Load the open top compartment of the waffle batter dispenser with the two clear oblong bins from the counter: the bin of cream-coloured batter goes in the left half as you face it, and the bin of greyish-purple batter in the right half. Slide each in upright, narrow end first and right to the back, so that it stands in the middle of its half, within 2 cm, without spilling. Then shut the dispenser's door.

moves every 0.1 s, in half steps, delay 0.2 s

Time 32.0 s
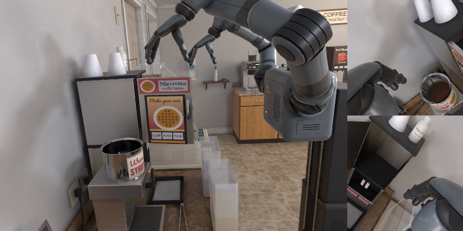C515 R536521564500600501400500504096t517487622i529606624m506607625r482607621e632510606 L497508459500600500600500494096t517513622i529394623m506393625r482393621e571499389

hold
R500504500 L500504500
R500512500e500514500 L500514500e500514500
R500526500e498528500 L500526500e500528500
R500538500e500538500 L500536500e500538500
R500546500e506540498 L500546500e500542498
R500550500e506542498 L500550500e502544496
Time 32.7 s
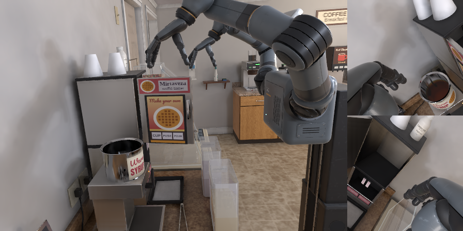C515 R536527564500600501400500504096t517487622i529606624m506607625r482607621e632515606 L497514459500600500600500494096t517513622i529394623m506393625r482393621e571504389

R500548500e504540498 L500546500e500542498
R502540500e500540500 L500540500e500540500
R502536500e500540500 L500538500e500540500
R500538500e500540500 L500538500e500540500
R500540500e500540500 L500540500e500540500
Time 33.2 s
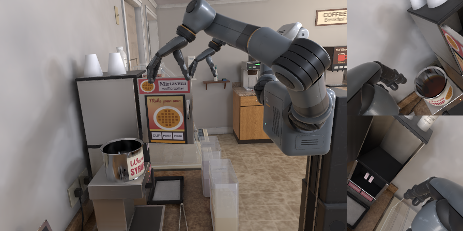C515 R536539564500600501400500504096t517487622i529606624m506607625r482607621e633526605 L497526459500600500600500494096t517513622i529394623m506393625r482393621e571516389

R500540500e500540500 L500540500e500540500
R500540500e500540500 L500540500e500540500
R500540500e500540500 L502540500e500540500
R500540500e500540500 L502540500e500540500
R500538500e500540500 L500538500e500540500
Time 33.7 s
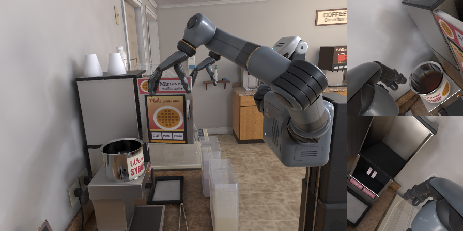C515 R536550564500600501400500504096t517487622i529606624m506607625r482607621e633537605 L497537459500600500600500494096t517513622i529394623m506393625r482393621e571527389

R500538500e500540500 L500538500e500540500
R500534500e496542502 L500534500e500538502
R500524500e490538506 L500524500e500532504
Re492522504 Le500518504
R500502500
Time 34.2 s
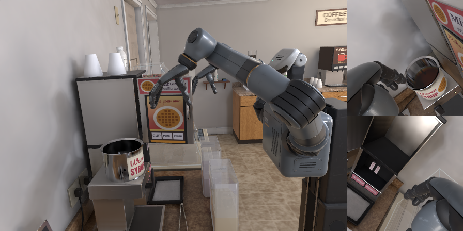C515 R536560564500600501400500504096t517487622i529606624m506607625r482607621e632548606 L497547459500600500600500494096t517513622i529394623m506393625r482393621e571537389

hold
L502502498
hold
R500500498t500502501i500498501m500498500r500498500 Lt500498501i500502501m500502500r500502500
R496500492500494498500t500507502i499493501m500492500r501492500 Lt500493502i499507501m500508500r501508500
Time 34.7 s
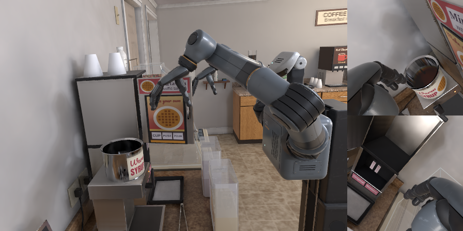C515 R536560564500600501400500504096t517487622i529606624m506607625r482607621e632548606 L497547459500600500600500494096t517513622i529394623m506393625r482393621e571538389

R490500486502488498500t500511501i499489501m500488500r501488500 Lt500489501i499511501m500512500r501512500
R483500476502480496500t500511501i499488500m500488500r501489500 Lt500489501i499512500m500512500r501512500
R477500465502472494500t500512500i499489500m500488500r501489500 Lt500488500i499511500m500512500r501512500
R475502465502468494500t500511500i499488500m500488500r501488500e383552535 Lt500489500i499512500m500512500r501512500
R477508469500464494500t500512500i499488500m500488500r501488500e401548522 Lt500488500i499512500m500512500r501512500
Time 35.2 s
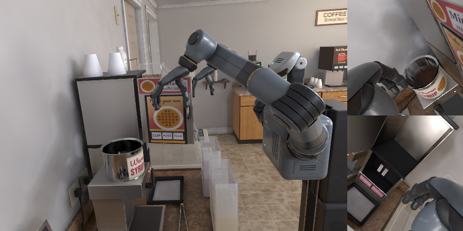C515 R533559558503600503401503490075t517501624i528591625m506592625r483593621e617553611 L497547459500600500600500494074t517499624i528409625m506408625r483408621e571538389

R483512474500462496500t500512500i499488500m500488500r501488500 Lt500488500i499512500m500512500r501512500
R491518478498464498500t500511500i499490500m500489500r501489500 Lt500489500i499510500m500511500r501511500
R496522482496464500500t500509500i500495500m500495500r500495500 Lt500491500i500505500m500505500r500505500
R498526488494464500500t500502500i500497500m500496500r500496500 Lt500498500i500503500m500504500r500503500
R500530496494464500500t500502500 Lt500498500
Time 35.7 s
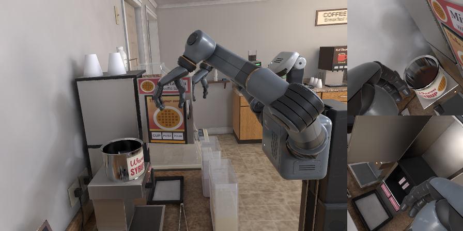C515 R529564551505600503410506456041t517518624i526575625m506575625r485575621e603561615 L497547459500600500600500494040t517482624i526425625m506425625r485425621e571538389

R502536498494464502500t500503499i500496499m500497499 Lt500497499i500504499
R506540500492464504500t500501500i500499500m500499500e585434470 Lt500499500i500501500r500501500
R510540502490464504500t500501500e569446470 Lt500499500
R514542508488466506500
R516550514490466506500
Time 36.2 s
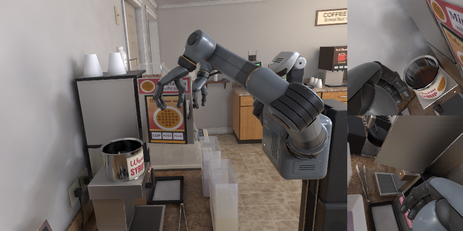C515 R530574551503600498431501428036t517520624i526573625m506573624r485574621e619551610 L497547459500600500600500494036t517480624i526427625m506427625r485426621e571538389

R520552518490466506500
R524556519488466506500
R526558519488466506500
R528560521488466508500e510516506
R528562521488466508500e506530516
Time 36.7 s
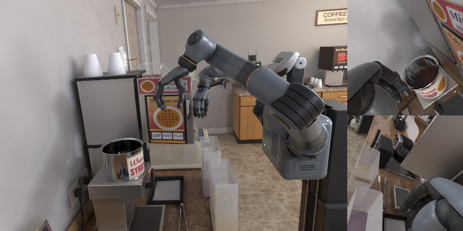C515 R536589555500599487457489410036t517520624i526573625m506573625r485573621e628548606 L497547460500600500600500494036t517480624i526427625m506427625r485426621e571538389

R528566521488466508500e502538520
R526564519488468508500e498534516
R524560517490472506500e496524512
R518548512492478504500e494518510
R512532506494486504500e494510506
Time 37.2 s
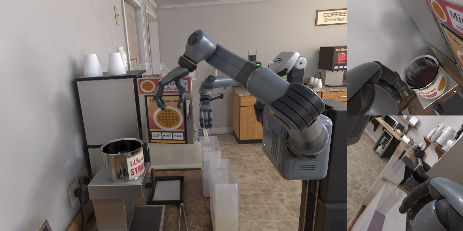C515 R543606560498597475487475404036t517520624i526573625m506573625r485573621e629556610 L497547460500600500600500494036t517480624i526427625m506427625r485426621e571538389

R506516502498492502500e496506504
hold
L500500500
hold
R500500502
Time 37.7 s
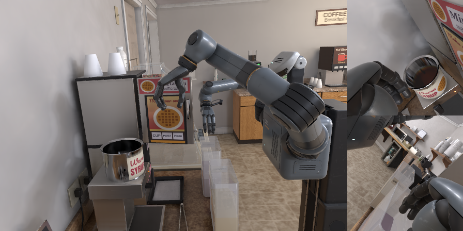C515 R544610560498596472495472404036t517520624i526573625m506573625r485573621e628558611 L497547459500600500600500494036t517480624i526427625m506427625r485426621e571538389

R498512506
R498524510500498500500
R498538508
R498548506500498500500
R500552504
R500550502
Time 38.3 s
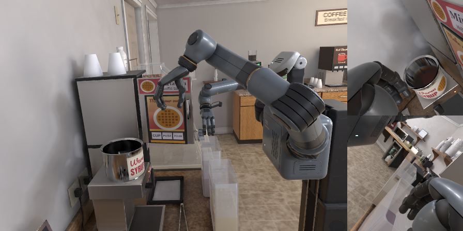C515 R544616562499596472496472404036t517520624i526573625m506573625r485573621e626558612 L497547459500600500600500494036t517480624i526427625m506427625r485426621e571538389

R500542500
R500532498
R500516500
hold
hold
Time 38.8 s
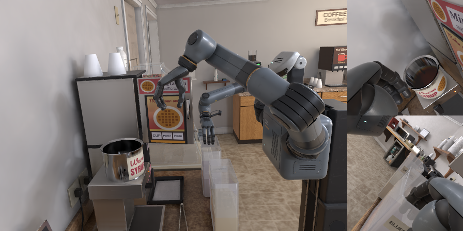C515 R544628562499596472496472404036t517520624i526573625m506573625r485573621e623558613 L497547459500600500600500494036t517480624i526427625m506427625r485426621e571538389

Rt500502500i500498500m500498500r500497500
Rt500505500i500495500m500495500r500495500
Rm500495500r500495500
Rt500505500i500495500m500495500r500495500
Rt500504500i500495500m500495500r500495500
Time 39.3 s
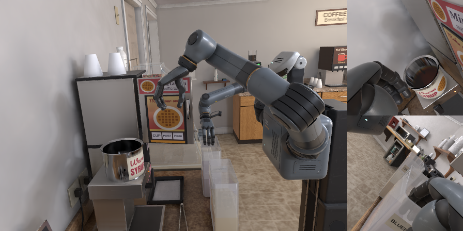C515 R544628562499596472496472404029t517524624i526569625m506569625r485569621e623558613 L497547459500600500600500494036t517480624i526427625m506427625r485426621e571538389

Rt500504500i500495500m500495500r500495500
Rt500504500i499495500m500495500r500494500
Rt500504500i499495500m500495500r500494500
Rt500504500i499494500m500495500r501494500
Rt500505500i499494500m500495500r500499500
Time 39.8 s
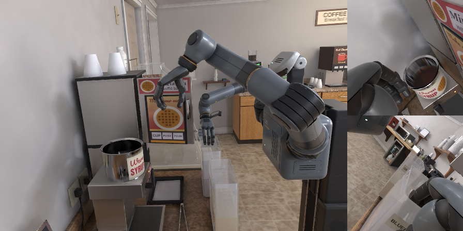C515 R544628562499596472496472404016t517530624i525562625m506562625r486562621e623558613 L497547459500600500600500494036t517480624i526427625m506427625r485426621e571538389

Rt500505500i500499500m500500499r500500499
R500502502t500505500m500501499
Rt500505500
Rt499505500
Rt499505500
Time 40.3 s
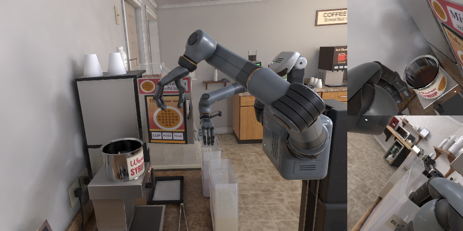C515 R544628562499596472496472404007t517537624i525560625m506561624r486561621e623558613 L497547459500600500600500494036t517480624i526427625m506427625r485426621e571538389

Rt500502499i500496499
Rt502512495i499490497m500496499r500498499
Rt504523488i499483493m500493497r500497499
Rt505531482i498478490m500490495r500495498
Rt505529483
Rt505528484m500491496
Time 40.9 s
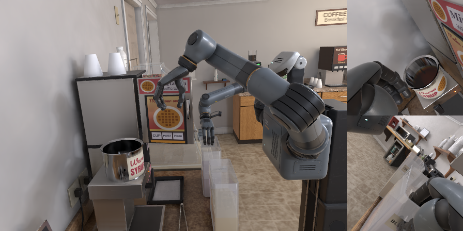C515 R544628562499596472496472404000t517544622i524558625m506559624r486561620e623558613 L497547459500600500600500494036t517480624i526427625m506427625r485426621e571538389

hold
R500492498498500500500
R500484494496500500500
R500478492494500500500
R500474492
R502472492494500502500
R502464492494500502500
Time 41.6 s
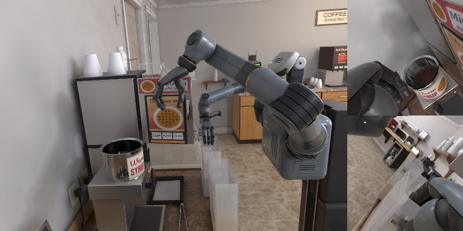C515 R544626561499595470496470405000t517544622i524558625m506559624r486560620e623558613 L496547460500600500600500494036t517480624i526427625m506427625r485426621e571538389

R502464492492500502500
R502468492
R502472492490500500500
R502470490488500500500t506532483i499482492m500493496
R502470490488500502500
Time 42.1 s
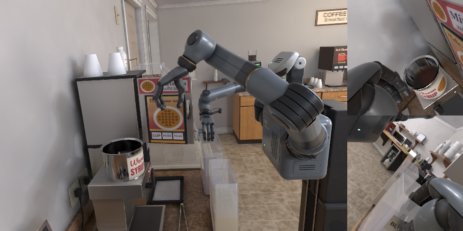C515 R544620559499595468496468405000t516541622i524556624m506558624r486561621e625560613 L497547460500600500600500494036t517480624i526427625m506427625r485426621e571538389

R502470490484500502500i499484494m500494497r500494498
R502468490480500502500
R502468492482500502500
R504470492486500502500t509533483i499484493m500493496r501492497
R504472492486500500500
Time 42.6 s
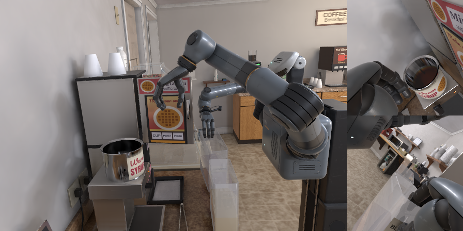C515 R543615556498593462496462408000t514540622i524555624m506558624r486563622e626564614 L497547460500600500600500494036t517480624i526427625m506427625r485426621e571538389

R504472492486500500500
R502474492486500502500
R502480494486500502500
hold
hold
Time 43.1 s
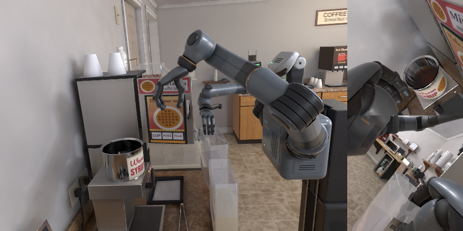C515 R543610554498591458497458409001t515539623i524555623m506558624r486562622e626567614 L497547460500600500600500494036t517480624i526427625m506427625r485426621e571538389

hold
R504488500488500500500t510534482i499486494r501492497
R502484500e502500500
R500474500488504502500e506498498
R498466500488510502500t506535482i499482492m500493496r500494498e512502496 Le500506502
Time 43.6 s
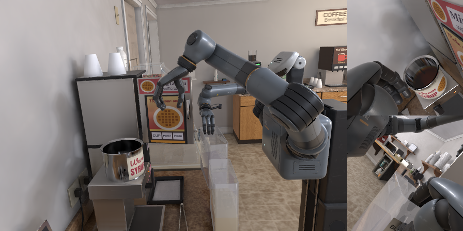C515 R543610554499590457496457410001t515539623i524555623m506557624r486562621e626567614 L497547460500600500600500494036t517480624i526427625m506427625r485426621e571537389

R492462502488516500500
R488462502488520500500
R482458502490526502500
R480452502490530502500
R478448503490532502500
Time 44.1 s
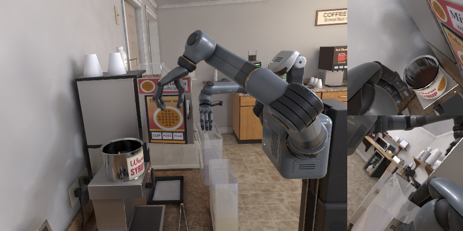C515 R540603554493590457484456411001t514539623i524555623m506557624r486562622e630568614 L496547460500600500600500494036t517480624i526427625m506427625r485426621e570538389

R478444503490532502500
R476440503490534502500
R474432503490534504500
R472426505490532504500
R472418505490534504500
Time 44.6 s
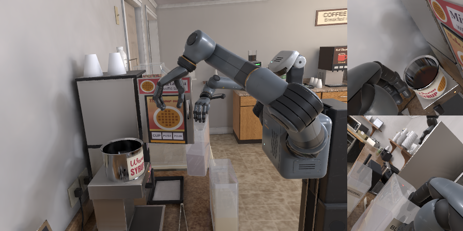C515 R532591555481590461457457420001t514539623i524555623m506557624r486562622e634568612 L496547460500600500600500494036t517480624i526427625m506427625r485426621e570538389

R474412505490534506500t509535482i499483493r501492497
R480404502492532506500e496494498
R486398500492532506500e490490498
R492394494492534508500e490492500
R500390488492534508500
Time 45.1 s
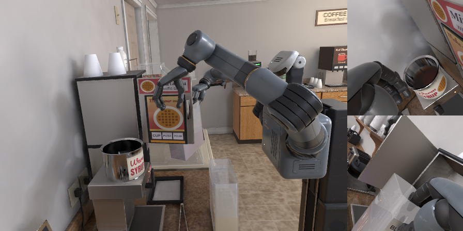C515 R523570557472591469435458437001t514539623i524555623m506557624r486561622e632564612 L496547460500600500600500494036t517480624i526427625m506427625r485426621e570538389

R512392482494532508500
R521398476494532508500
R525408471494532510500
R527418467494532510500
R525430463494532508500
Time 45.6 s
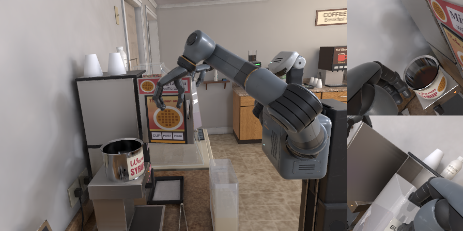C515 R523545553464591479418459460001t514538623i524555623m506557624r486561622e625559613 L496547460500600500600500494036t517480624i526427625m506427625r485426621e570538389

R521442463496534508500
R513456464498534508500
R505468466498532510500
R497480466498532510500
R489492470498530510500
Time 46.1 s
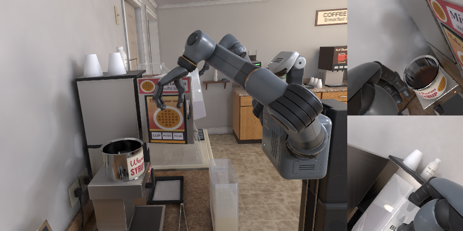C515 R527533544461592491409460488001t514539623i524555623m506557624r486561622e609552612 L496547460500600500600500494036t517480624i526427625m506427625r485426621e570538389

R483500474498528510500
R483506478500524512500
R486506482500518512500t510536481e470488485
R490502486500514510500e478490487
R498496492e486494490
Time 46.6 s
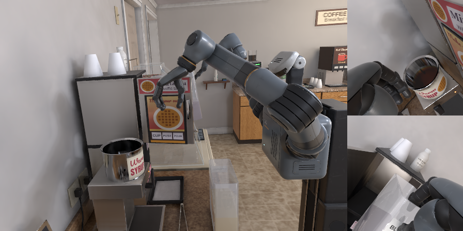C515 R522535537460591501409460511001t514539623i524555623m506557624r486561622e594546607 L496547460500600500600500494036t517480624i526427625m506427625r485426621e570538389

R504490496502504512500e498498498
R508486498504502516500t507535481e504500500
R508486498506500516500e506502502
Re504500500
hold
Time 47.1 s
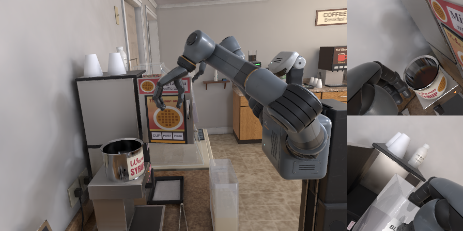C515 R520537536458591504410458516001t515539623i524555623m506557624r486561622e592546606 L496547460500600500600500494036t517480624i526427625m506427625r485426621e570538389

R508486498
R506486498504500514500
R500486496506502514500
R490488496506506512500
R480488496504506510500
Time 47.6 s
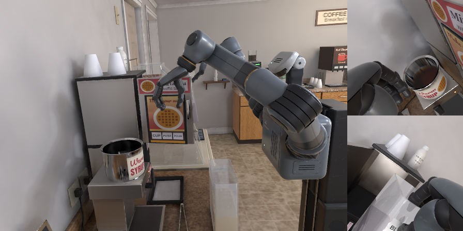C515 R519537536457590506411457515001t514538623i524555623m506557623r486561622e591546606 L496547460500600500600500494036t517480624i526427625m506427625r485426621e570538389

R474490497502504510500
R468488499
R466488501
R466488503e486500492
R466488503e488498492
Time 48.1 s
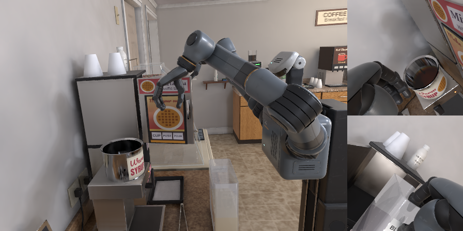C515 R511538536458590508411457517001t514538623i524554623m506557623r486561622e585545604 L496547460500600500600500494036t517480624i526427625m506427625r485426621e570538389

R468494503e490502496
R472502503e492506498
R474510503502500514500e494510500
R476514505502500516500t509535482e498514504
R470512505502500518500e496514504
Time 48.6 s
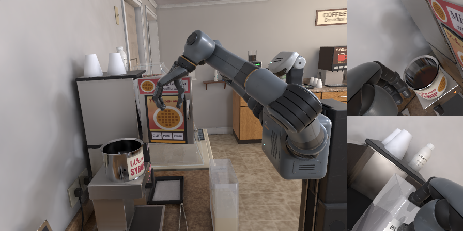C515 R500540537458590509411457517001t514538623i524554623m506557623r486561622e582547603 L496547460500600500600500494036t517480624i526427625m506427625r485426621e570538389

R460508507504500520500e490512500
R454508505504500518500e486510498
R452506505502500518500e484512496
R452506503e480510492
R454504503e480508492
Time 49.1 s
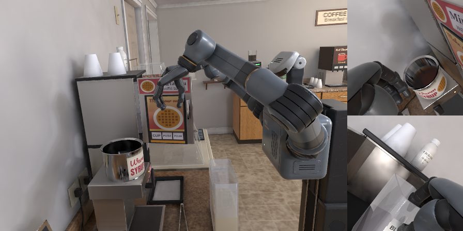C515 R488546539452587509414451517001t514538623i524554623m506557623r486561621e578550603 L497547460500600500600500494036t517480624i526427625m506427625r485426621e570538389

R462504503502500512500e482508492
R472502501e486508494
R486498500e492504496
R496498500e498502500
Re500502500
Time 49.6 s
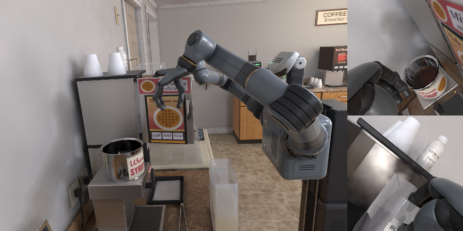C515 R477548539449586510416448517001t514538623i524554623m506557623r486561621e574551601 L497547460500600500600500494036t517480624i526427625m506427625r485426621e570538389

hold
R502492498498500508500
hold
hold
R504492500t510536482
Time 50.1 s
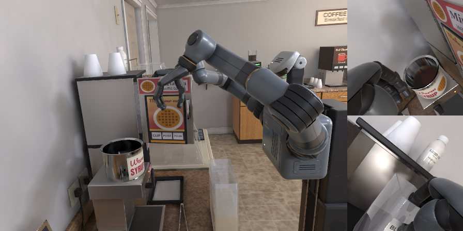C515 R477548539449586509416448518001t514538623i524554623m506557623r486561621e574551601 L497547460500600500600500494036t517480624i526427625m506427625r485426621e570538389

R502500500502500500500t509533484i499486493m500494497r500494498
Rt504515495i499493498m500497499r500497499
R502500500502500504500t500499500i500501500m500500499r500501500
Rt500498500m500501500
Rt500498500i500501500m500502500r500502500
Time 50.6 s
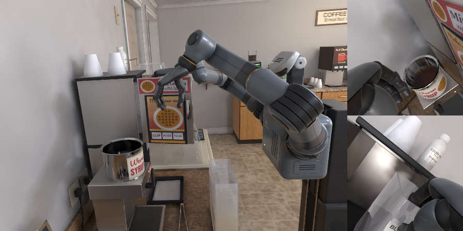C515 R477548539451587509415450517002t515538623i524555623m506557624r486561622e573551600 L497547459500600500600500494036t517480624i526427625m506427625r485426621e570538389

Rt500498500i500501500m500502500r500502500
Rt500497500i500503500m500504500r500504500
R500500500t501489500i501511500m500509500r499507499
Rt502489501i501514501m500507501r500505499
Rt502493501i501509501m500505501r500502500
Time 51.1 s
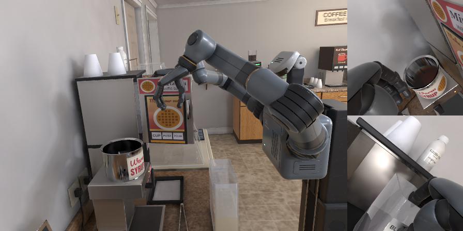C515 R477548539449586510416448517010t514534623i525558624m506561624r486565622e573551601 L497547459500600500600500494036t517480624i526427625m506427625r485426621e570538389

Ri500502501
R502490500502500500500t501495500i500504500m500506500r500505500
R502478500t501490500i501509500m500511500r499510500
R508458500502498500500t500485500i501515500m500516500r499512500
R520440502500498502500t500483500i502517500m500517500r499514500
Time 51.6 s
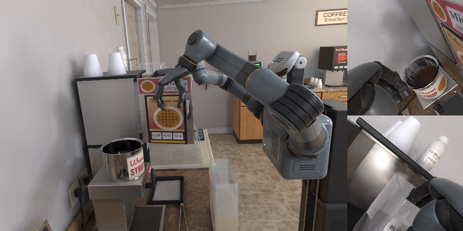C515 R477547540449585510416448517031t516523624i526571625m506570624r485571621e573551600 L497547460500600500600500494036t517480624i526427625m506427625r485426621e570538389

R548452509502494510500m500512500r499513500
R580482516504490518500
R576518518501488524500
R550552511501486528500
R518576502501484528500t500499500
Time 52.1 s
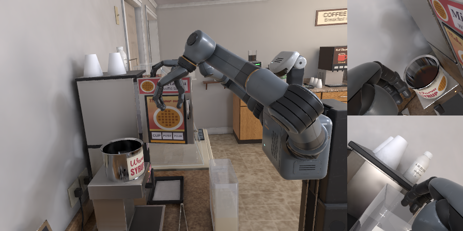C515 R489538541440580509421440511069t517505624i527590625m506589625r484590621e586552607 L497547459500600500600500494036t517480624i526427625m506427625r485426621e570538389

R490586494501482526500
R464566493502486518500
R446538497e478510499
R438516500500498502500
R436506504m500502500
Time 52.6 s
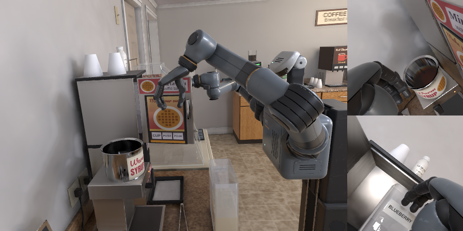C515 R488555542424565501435424501070t516503624i527590625m506590625r484590621e594559613 L497547459500600500600500494036t517480624i526427625m506427625r485426621e570538389

R434508506
R434508506i500503500m500503500
R442506505m500504501
R456504503i500504500
R468502503
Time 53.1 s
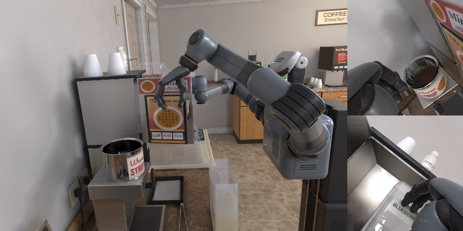C515 R473556542423564500436423500069t516503624i527588625m506588624r484590621e583561610 L497547459500600500600500494036t517480624i526427625m506427625r485426621e570538389

R474500503i500503500m500503500
R480500502i500504500
R488502502m500504500
hold
hold
